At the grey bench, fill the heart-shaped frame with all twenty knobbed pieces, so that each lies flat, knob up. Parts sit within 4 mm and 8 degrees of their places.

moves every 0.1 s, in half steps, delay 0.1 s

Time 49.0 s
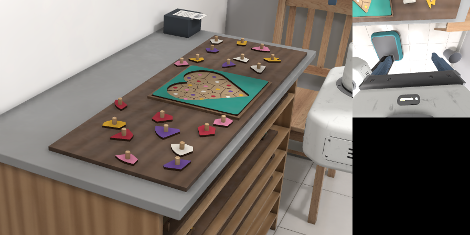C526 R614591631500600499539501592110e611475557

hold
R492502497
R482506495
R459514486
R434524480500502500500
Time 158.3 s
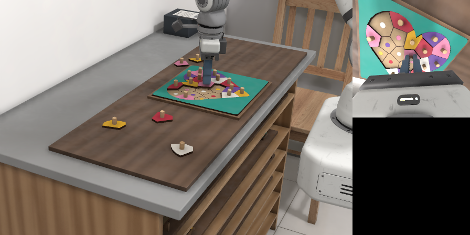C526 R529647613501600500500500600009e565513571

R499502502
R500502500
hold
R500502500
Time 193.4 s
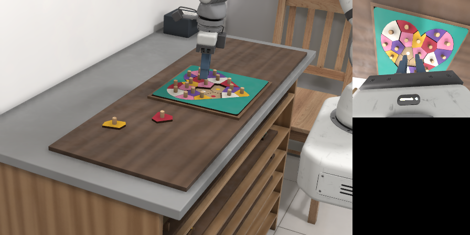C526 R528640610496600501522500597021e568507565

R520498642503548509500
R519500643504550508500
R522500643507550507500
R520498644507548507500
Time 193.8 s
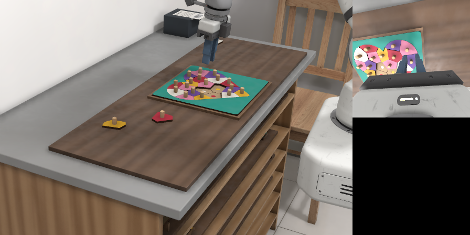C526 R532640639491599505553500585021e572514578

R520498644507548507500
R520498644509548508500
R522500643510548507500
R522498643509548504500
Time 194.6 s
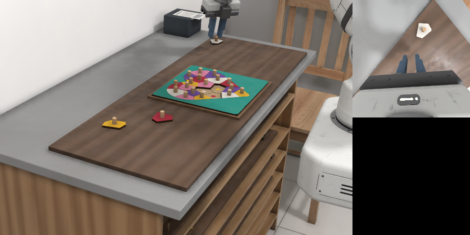C526 R541640696493597521595500532021e576540603

R513506588509530501500
R507508558506520502500
R503506531504510501500
R501504513503504499500
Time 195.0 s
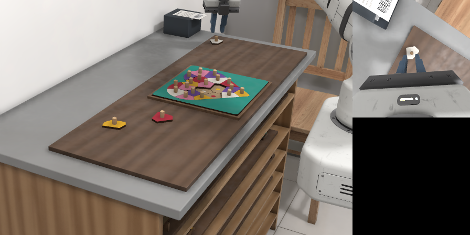C526 R543642712496596527599500514021e576558611

hold
hold
hold
R499512502
R499524504
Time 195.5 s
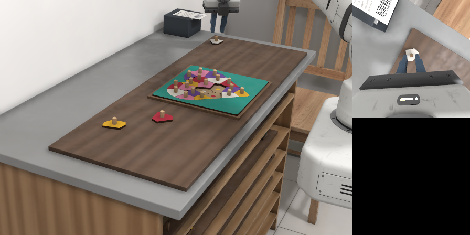C526 R543642713497596528599499513021e576560612

R501536506
R499534504500500500488
R499522502
R500510500
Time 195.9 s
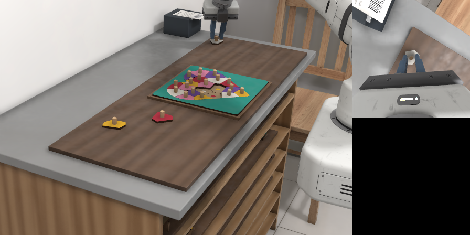C526 R543648714497596527599499513015e576565613

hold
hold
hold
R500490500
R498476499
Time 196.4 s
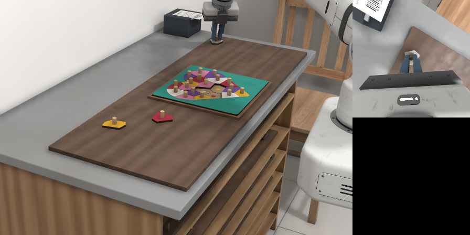C526 R543649714497596528599499513010e576565613

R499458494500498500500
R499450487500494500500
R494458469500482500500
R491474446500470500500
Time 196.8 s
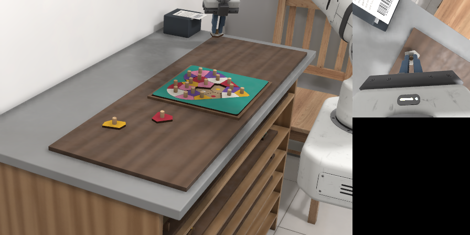C526 R543641712496596527599499516011e576560612

R485490415500454500497
R483496389500442500500
R480498373498432499500
R478500364498428499500
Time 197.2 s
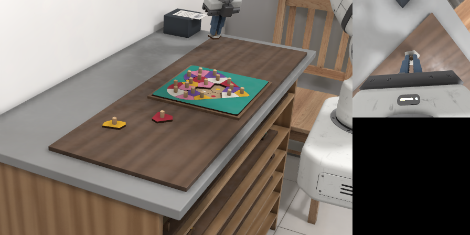C526 R540639694487596525588499548009e577541604

R478502362498426499500
R481502361498426499500
R481500361498426499500
R479502360498426499500
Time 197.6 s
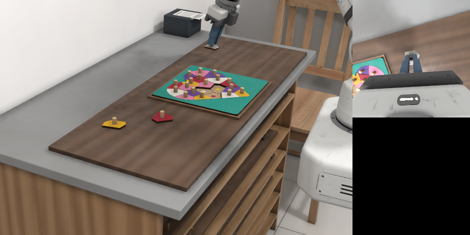C526 R536639667477596516554499584009e578524593

R479502360497426501500
R481502361497426501500
R482502360498426499500
R482502360498426499500
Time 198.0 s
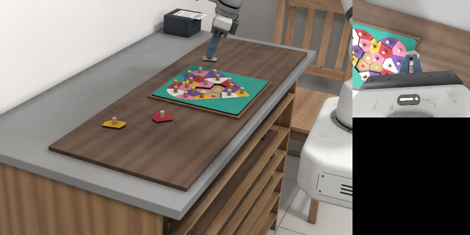C526 R532639640473596502506499600009e578515583

R481500364498426499500
R484502373498430499500
R488504393498442499500
R491510417497456501500
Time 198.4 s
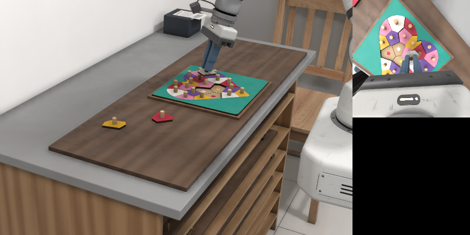C526 R529639613476596489458500591009e575509573

R493518449497472501500
R496528473498486499500
R498526492500494500500
R501518498
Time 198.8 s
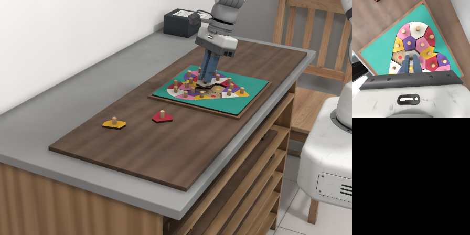C526 R527643604478596484443500582009e572508571

R502510501
R500504500
hold
hold
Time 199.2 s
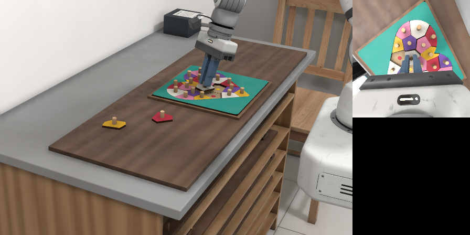C526 R527645604478596484443500582009e571510572

hold
R500500500
R501502498
R501506498
R501508498
R497508501
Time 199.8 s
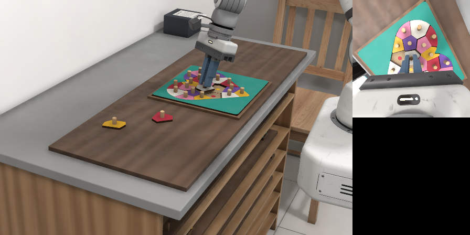C526 R528646603478596484443500582009e571510572

R495504504500502500500
R495502504
R496502502
hold
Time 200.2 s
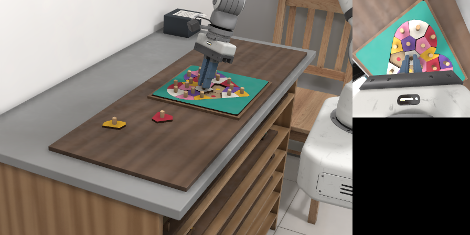C526 R527647604478596485444500583009e570511573

R499502502
R500502500
hold
hold
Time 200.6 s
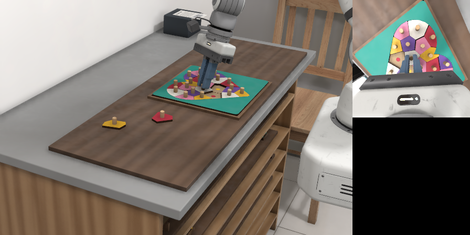C526 R527647604478596485444500583009e570511573

R500502500500500500511
hold
hold
hold
R500492500
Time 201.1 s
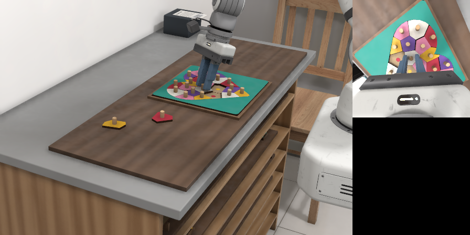C526 R527647604478596484444500583020e570511573

R500482500
R499470497500502500500
R495464494500506500500
R481468482501520498500
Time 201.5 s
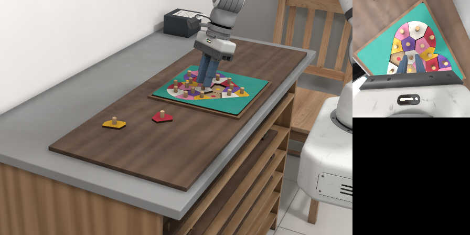C526 R527644604478596485444500583020e571510572

R460484466502538494500
R446496451503554492500
R439500444503562492500
R438498441503566492500
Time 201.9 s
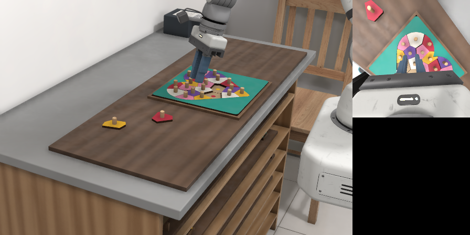C526 R520640598478597491464500593020e569506564

R438500438501568491500
R435502439498568492500
R438500438497568491500
R436500437496572492500
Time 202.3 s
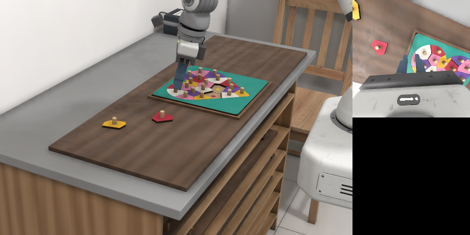C526 R507640586483598502509499600020e561506554

R431500431496576492500
R425500425494580491500
R419500416490588490500
R412500409488596492500
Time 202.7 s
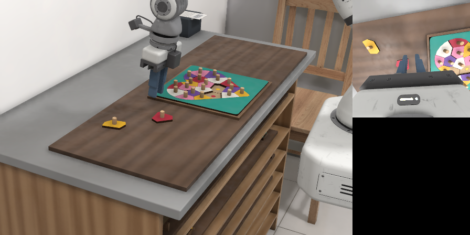C526 R494641573492599506556499583020e552509546

R416504414490592493500
R428506425489578495500
R449508446491556499500
R468508466493536500500
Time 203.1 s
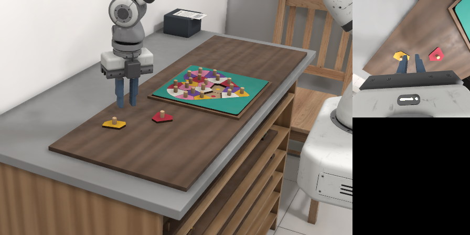C526 R477641556500600503593499536020e541516538

R484504484497518501500
hold
hold
hold
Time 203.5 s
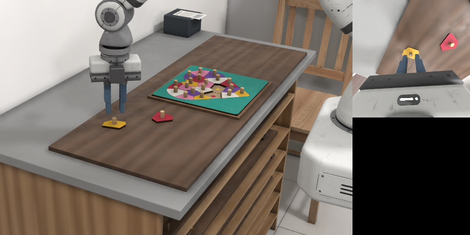C526 R473642552501600500598499520020e538519537

hold
R500512500
R498526499
R498536499
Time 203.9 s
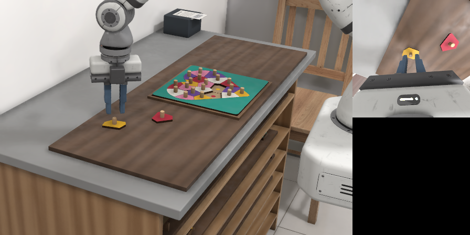C526 R473644552500600500598500520020e538519537

R498534499500500500489
R500522500
R500510500
R500502500
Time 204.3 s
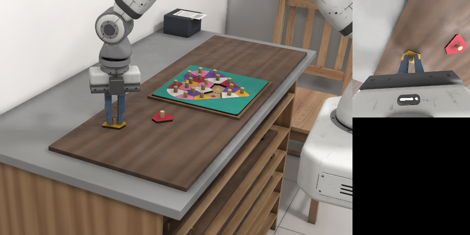C526 R472649552500600500598500520011e535522538

R500502500500500500497
hold
hold
R500490500
R502478501
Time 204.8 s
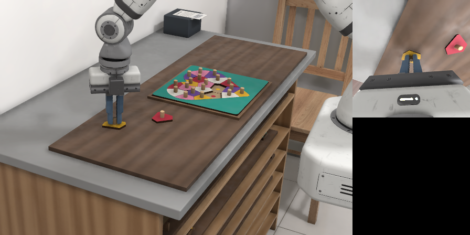C526 R472649552500600500598500520009e535522538

R503460502
R508452506500496500500
R521460519500486500500
R538476533500476500500
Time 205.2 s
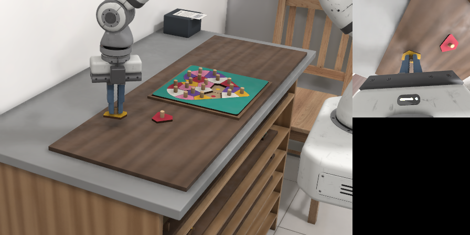C526 R473643552500600500598500521009e538519537

R559492552500464500500
R575496568500454500500
R587500578501448498500
R590500581501446498500
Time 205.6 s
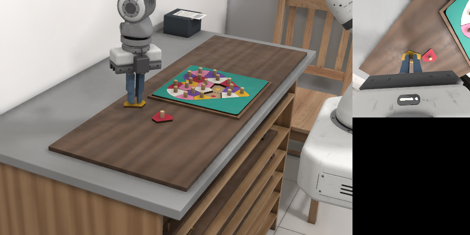C526 R486640563500600500588500547009e545513542

R592500582501444498500
R594500583501442498500
R593498585500442500500
R594500583501442498500
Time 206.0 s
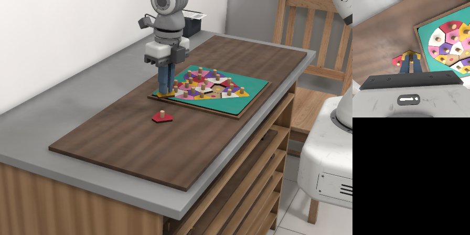C526 R504640580500600500564500577009e554509550

R594498583501442498500
R593500580501442498500
R590500581501444498500
R584500576503446499500
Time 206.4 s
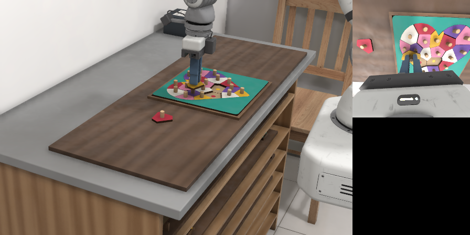C526 R523640596500600499529501596009e564506558

R570502564501454498500
R554508549501466498500
R535520531501478498500
R519528515500488500500
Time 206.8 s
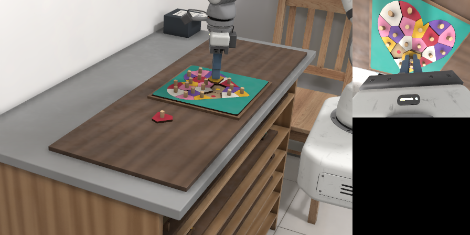C526 R536641608500600500501500600009e571506565

R507526504
R501518503
R500508500
hold
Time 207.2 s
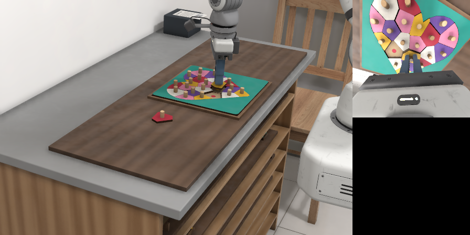C526 R537645609500600500498500600009e570509569

hold
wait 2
R500502500
R498504499
R498506499
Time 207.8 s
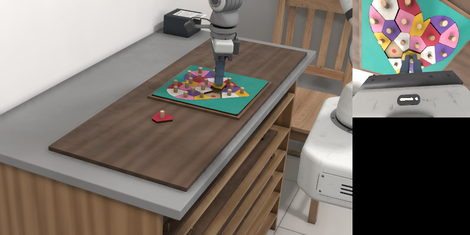C526 R537646609500600500498500600009e570509569

R498506499
R500506500
R500506500
R502506501500498500500
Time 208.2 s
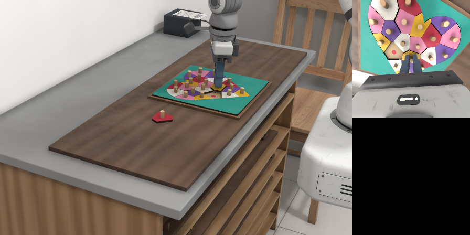C526 R537647609500600500498500600009e569509570

R502504501
R502502501
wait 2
R500502500500500500511
hold
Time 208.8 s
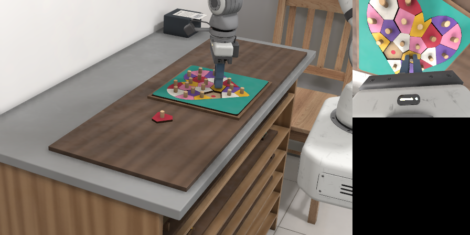C526 R537648609500600500497500600009e569510570

hold
hold
hold
hold
R500492500
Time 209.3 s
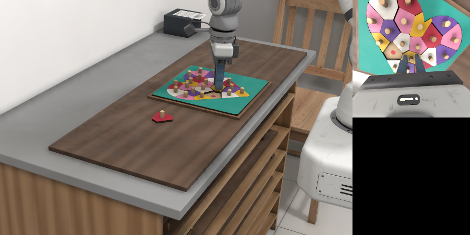C526 R537648609500600500497500600020e569510571

R500482500
R498470496500502500500
R496462492500506500500
R483466479500516500500
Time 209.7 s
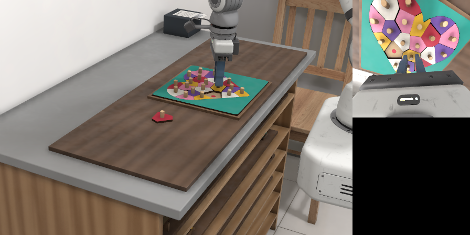C526 R537645609500600500497500600020e570508569

R470478463500528500500
R451492440500544500500
R436498420500558500500
R424500405500568500500
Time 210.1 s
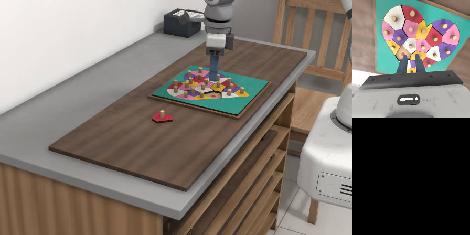C526 R531640602500600500515500599020e569505563

R420502397499572502500
R420502397499574502500
R420500397499576502500
R424500405499570502500
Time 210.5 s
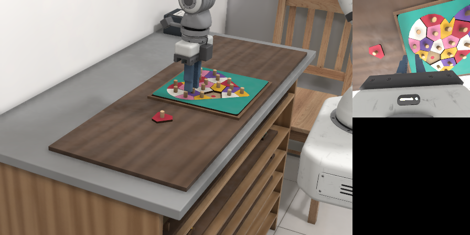C526 R516640582501600500559499580020e561505553

R434504416499560502500
R451506437497546501500
R466508458497532501500
R481506478499518502500
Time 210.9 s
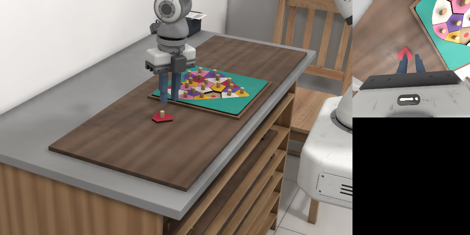C526 R503641566501600500587499549020e554507544

R492504490
R498500499500502500500
hold
hold
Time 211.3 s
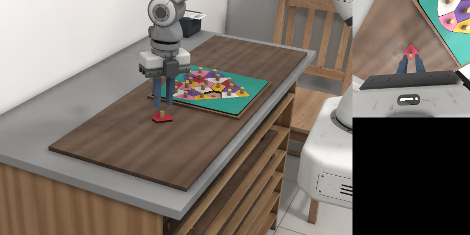C526 R500642563500600500591500542020e552508543

R499512502
R499526502
R497536501
R498534499500500500489
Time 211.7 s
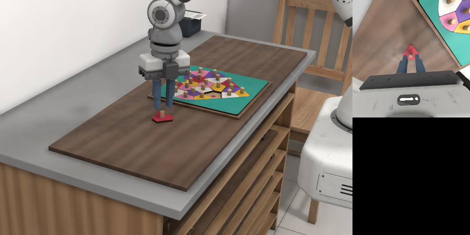C526 R500644563501600500591499542020e551509544

R500522500
hold
R500502500
R500502500500500500497
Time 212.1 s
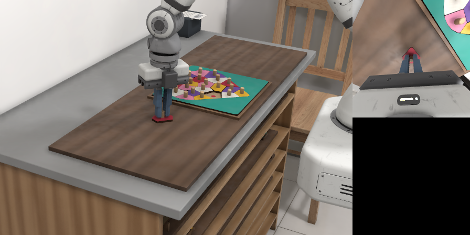C526 R500649563501600500591499542010e548512545

hold
hold
R500490500
R500476500
R503460502500498500500
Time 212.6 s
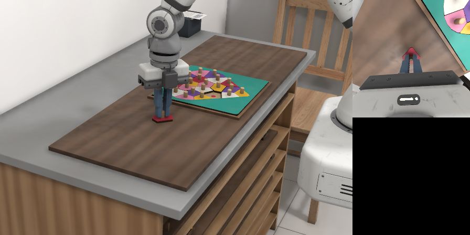C526 R500649563501600500591499542009e548512545

R508452506500494500500
R518462520500480500500
R534478535500466500500
R552492555500448500500
